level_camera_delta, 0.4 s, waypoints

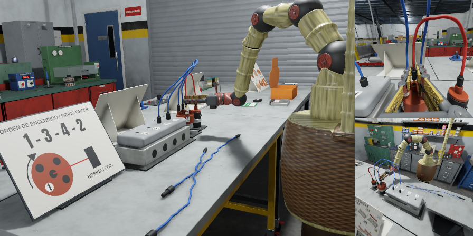R 40 289 1704, -91 6 40, 40 0 92, 13. Base. Camera 480, -1 22 98, 100 4 0

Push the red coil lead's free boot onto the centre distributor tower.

R494503503500500500487 B500500500
